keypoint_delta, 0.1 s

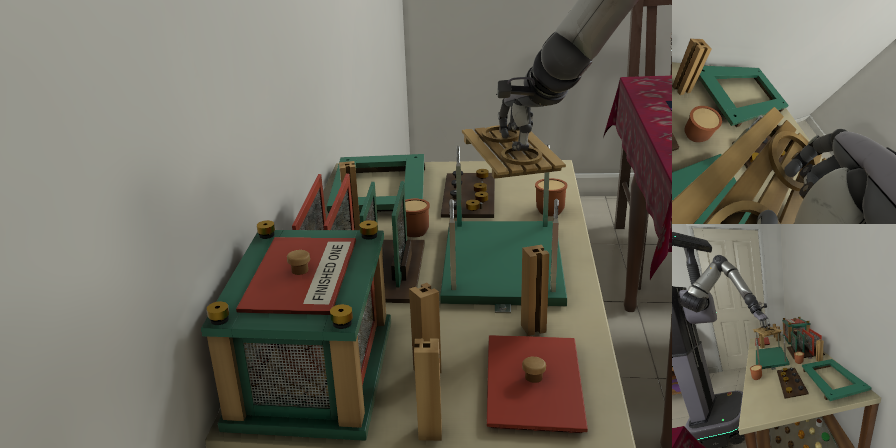R 239 461 1178, -17 99 3, -17 -5 98, 23, tips 13 15 91, 13 63 92, 5 38 53, -8 36 47. Base. Camera 661, -4 44 90, 100 9 0

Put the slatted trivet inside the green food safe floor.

R483546466494499517506502489t500508498i501490497m500500501r500500501 B500500500
